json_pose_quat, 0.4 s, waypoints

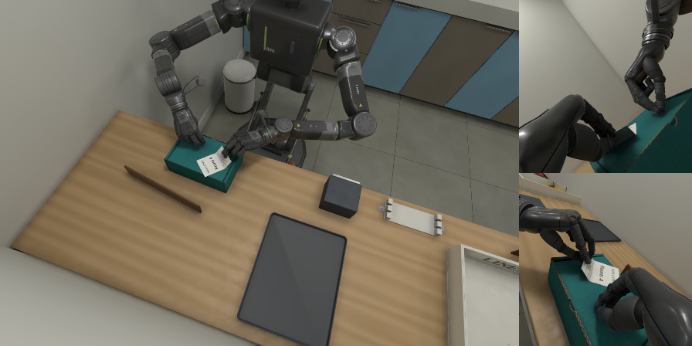R 570 -113 948, -2 29 -96, 76 63 18, 0, tips 16 44 123, 24 50 125, 6 48 123, -10 43 57, -22 42 51. L 586 -1 964, 64 -50 -59, -47 36 -81, 0, tips 14 -38 124, 23 -48 125, 6 -49 125, -10 -43 56, -22 -41 51. Base. Camera 1041 267 1772, -47 -14 -87, -39 92 7
{"right": {"position": [0.570, -0.113, 0.948], "rotation": [0.073, -0.411, -0.899, -0.131], "gripper": 0.000, "thumb": [0.016, 0.044, 0.123], "index": [0.024, 0.050, 0.125], "middle": [0.006, 0.048, 0.123], "ring": [-0.010, 0.043, 0.057], "little": [-0.022, 0.042, 0.051]}, "left": {"position": [0.586, -0.001, 0.964], "rotation": [0.199, -0.394, 0.799, -0.408], "gripper": 0.000, "thumb": [0.014, -0.038, 0.124], "index": [0.023, -0.048, 0.125], "middle": [0.006, -0.049, 0.125], "ring": [-0.010, -0.043, 0.056], "little": [-0.022, -0.041, 0.051]}, "base": [0.000, 0.000, 0.000]}

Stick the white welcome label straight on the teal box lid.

{"right": {"position": [0.568, -0.113, 0.944], "rotation": [0.076, -0.411, -0.899, -0.129], "thumb": [0.015, 0.045, 0.123], "index": [0.023, 0.048, 0.124], "middle": [0.006, 0.049, 0.124], "ring": [-0.010, 0.043, 0.058], "little": [-0.021, 0.041, 0.053]}, "left": {"position": [0.590, -0.004, 0.974], "rotation": [0.194, -0.397, 0.805, -0.397], "thumb": [0.017, -0.058, 0.116], "index": [0.021, -0.040, 0.122], "middle": [0.006, -0.040, 0.120], "little": [-0.021, -0.041, 0.051]}}
